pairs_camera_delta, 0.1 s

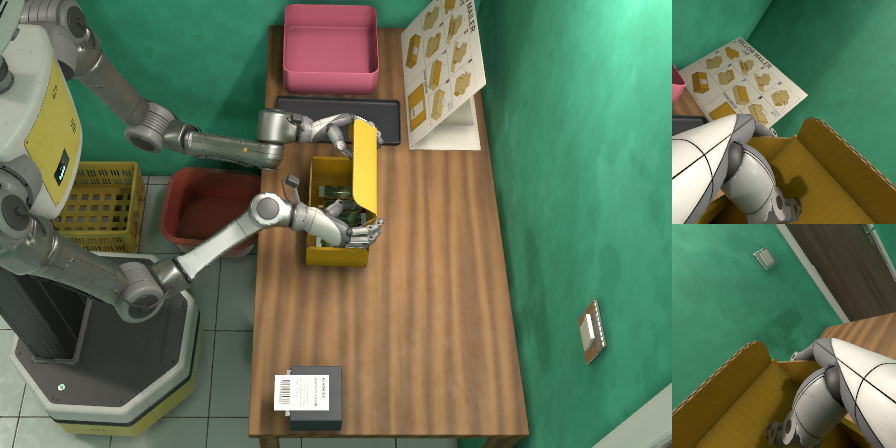R 74 -23 1706, 80 -30 52, 55 73 -42, 47, tips 13 20 134, 25 83 135, 7 82 135, -11 87 132. L 78 -177 1800, 76 65 -5, -60 67 -43, 46, tips 14 -20 134, 25 -83 135, 7 -82 135, -11 -86 132. Base. Camera 2418, 4 -52 -85

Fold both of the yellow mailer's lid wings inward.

R: position x=+0 y=-11 z=+7 rotation rx=-0.1 ry=+1.3 rz=+2.3 grip=-12 thumb thumb_x=+0 thumb_y=+0 thumb_z=+0 index index_x=+0 index_y=-1 index_z=+0 middle middle_x=+0 middle_y=+0 middle_z=+0 ring ring_x=+0 ring_y=-5 ring_z=+0 | L: position x=+0 y=+12 z=-7 rotation rx=+0.0 ry=-1.4 rz=-3.0 grip=-11 thumb thumb_x=+0 thumb_y=+0 thumb_z=+0 index index_x=+0 index_y=+1 index_z=+0 ring ring_x=+0 ring_y=+5 ring_z=-1 | base forward=+0 left=+0 turn_left=+0.0
